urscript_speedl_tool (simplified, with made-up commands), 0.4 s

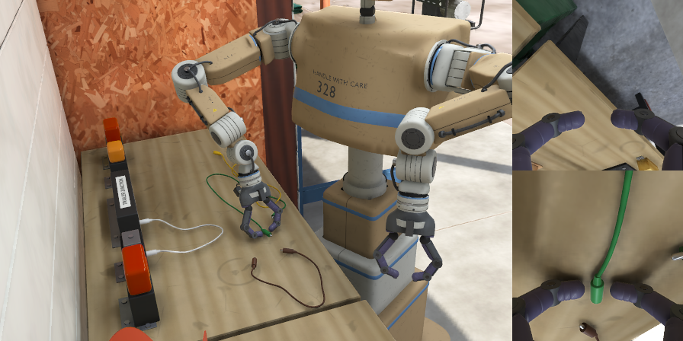R -25 832 1168, 22 93 -28, 79 0 61, 23, tips 0 -20 129, 0 20 130. L 253 715 824, -10 95 -29, 95 0 -31, 24, tips 0 21 130, 0 -20 131. Base. Camera 1631, -3 48 88, 100 6 0

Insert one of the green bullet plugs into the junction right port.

right: speedl(in_tool([0.000, 0.000, 0.000, 0.00, 0.00, 0.00]), a=5)
right: rq_move(235)
right: set_thumb([0.000, 0.019, 0.001])
right: set_index([0.000, -0.019, 0.001])
left: speedl(in_tool([0.000, 0.000, 0.000, 0.00, 0.00, 0.00]), a=5)
left: rq_move(206)
left: set_thumb([0.000, 0.000, 0.000])
left: set_index([0.000, 0.000, 0.000])
set_base([0.000, 0.000, 0.000])
